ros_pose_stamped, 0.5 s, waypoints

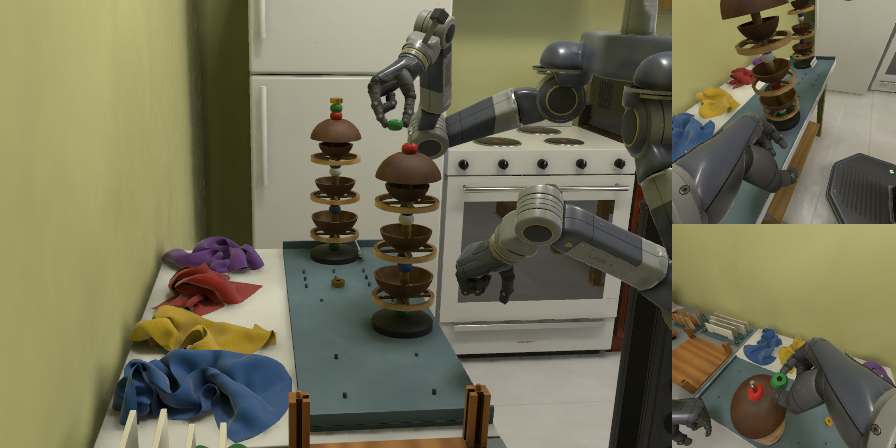R 489 10 404, -6 57 -82, 100 9 0, 12, tips 15 29 124, 15 66 125, 7 45 63, -10 42 56, -22 42 51. L 354 217 140, -29 -31 -91, -72 70 0, 19, tips 15 -23 125, 16 -71 125, 6 -43 74, -10 -40 66, -22 -39 60. Base. Camera 747 1347 601, -11 -95 -28, -99 11 1
right_pose: {position: {x: 0.4893, y: 0.0098, z: 0.4036}, orientation: {x: -0.643, y: -0.705, z: -0.200, w: 0.222}}
right_gripper: {position: 0.0116}
right_thumb: {thumb_x: 0.0147, thumb_y: 0.0289, thumb_z: 0.1241}
right_index: {index_x: 0.0151, index_y: 0.0658, index_z: 0.1250}
right_middle: {middle_x: 0.0066, middle_y: 0.0451, middle_z: 0.0627}
right_ring: {ring_x: -0.0100, ring_y: 0.0421, ring_z: 0.0562}
right_little: {little_x: -0.0218, little_y: 0.0418, little_z: 0.0508}
left_pose: {position: {x: 0.3536, y: 0.2170, z: 0.1398}, orientation: {x: 0.379, y: -0.900, z: 0.086, w: 0.200}}
left_gripper: {position: 0.0194}
left_thumb: {thumb_x: 0.0148, thumb_y: -0.0227, thumb_z: 0.1248}
left_index: {index_x: 0.0155, index_y: -0.0712, index_z: 0.1255}
left_middle: {middle_x: 0.0064, middle_y: -0.0431, middle_z: 0.0738}
left_ring: {ring_x: -0.0097, ring_y: -0.0402, ring_z: 0.0660}
left_little: {little_x: -0.0216, little_y: -0.0389, little_z: 0.0596}
base: {forward: 0.0000, left: 0.0000, turn_left: 0.000}

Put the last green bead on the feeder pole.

right_pose: {position: {x: 0.4811, y: 0.0282, z: 0.4220}, orientation: {x: -0.598, y: -0.743, z: -0.189, w: 0.235}}
right_gripper: {position: 0.0000}
right_thumb: {thumb_x: 0.0159, thumb_y: 0.0430, thumb_z: 0.1203}
right_index: {index_x: 0.0171, index_y: 0.0519, index_z: 0.1211}
right_middle: {middle_x: 0.0066, middle_y: 0.0452, middle_z: 0.0627}
right_ring: {ring_x: -0.0105, ring_y: 0.0415, ring_z: 0.0568}
right_little: {little_x: -0.0211, little_y: 0.0410, little_z: 0.0513}
left_pose: {position: {x: 0.3537, y: 0.2173, z: 0.1398}, orientation: {x: 0.379, y: -0.900, z: 0.085, w: 0.200}}
left_gripper: {position: 0.0193}
left_thumb: {thumb_x: 0.0147, thumb_y: -0.0228, thumb_z: 0.1248}
left_index: {index_x: 0.0155, index_y: -0.0710, index_z: 0.1254}
left_middle: {middle_x: 0.0063, middle_y: -0.0431, middle_z: 0.0737}
left_little: {little_x: -0.0215, little_y: -0.0388, little_z: 0.0597}
